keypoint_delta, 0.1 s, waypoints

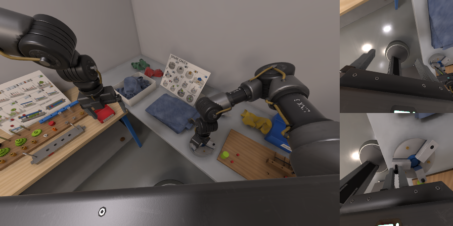R 155 624 250, 0 100 0, 67 0 74, 12. L -259 391 293, 0 100 0, 96 0 28, 110. Base. Camera 760, 0 80 60, 100 0 0

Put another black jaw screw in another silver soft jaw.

R500506500508499509492499491 L500500500501500500501500500 B500500500
